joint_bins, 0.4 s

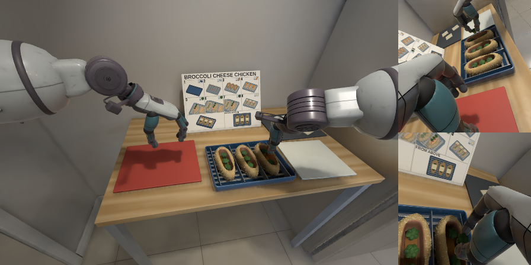R joints -16 114 36 132 56 -73 102, 620 -351 963, 0 0 -100, 85 -52 0, 9, tips 22 38 154, 23 79 155, 9 55 80. L joints 134 47 -101 115 103 -50 -8, 639 35 1029, -1 1 -100, -29 96 1, 67, tips 22 -14 153, 30 -101 155, 6 -102 155. Torso joints 403. Base. Camera 233 -12 1367, 78 -11 -61, -14 -99 0

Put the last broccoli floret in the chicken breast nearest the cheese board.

121 130 126 127 120 132 134 0 128 128 128 128 128 128 128 128 128 128 128 128 128 128 128 128 145 128 128 128 128 128 128 128 128 128 128 128 128 128
